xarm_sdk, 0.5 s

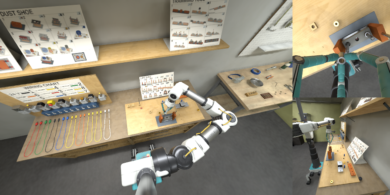R 390 -274 238, 0 11 -99, -86 -51 -6, 13, tips 0 -12 198, 11 7 199, -11 7 199. Base. Camera 48 -26 1085, 53 -11 -84, -21 -98 -1
arm.set_servo_cartesian([390.4, -274.1, 237.8, -176.8, 5.1, -58.8])
arm.set_gripper_position(63)
arm.move_thumb(0.0, -12.4, 198.4)
arm.move_index(11.2, 6.8, 198.6)
arm.move_middle(-11.2, 6.6, 198.6)
base.move(0.0, 0.0, 0.0)

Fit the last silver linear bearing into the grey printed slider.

arm.set_servo_cartesian([367.5, -274.4, 202.2, -177.3, 5.5, -60.5])
arm.set_gripper_position(0)
arm.move_thumb(0.0, -1.5, 195.0)
arm.move_index(-4.9, -3.1, 191.8)
arm.move_middle(4.7, -1.7, 192.5)
